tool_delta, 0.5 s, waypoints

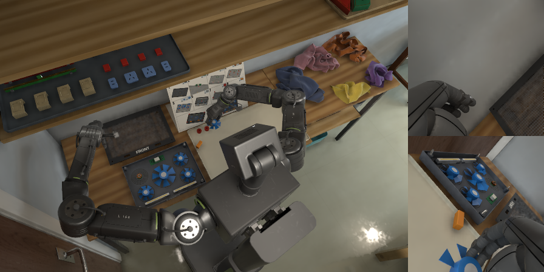R 102 1279 763, -2 100 -1, -82 -2 -57, 29, tips 12 16 104, 20 57 105, 5 57 105, -8 36 47, -18 35 43. L -374 1078 566, 0 100 0, 34 0 -94, 81, tips 13 10 103, 18 -89 104, 3 -90 105, -11 -90 102, -24 -88 86. Base. Camera 1362, 4 88 47, 100 -4 0

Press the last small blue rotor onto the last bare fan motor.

R474714504501500511485t500513498i499495499m500493498r500499500l500500501 L500500500 B500500500
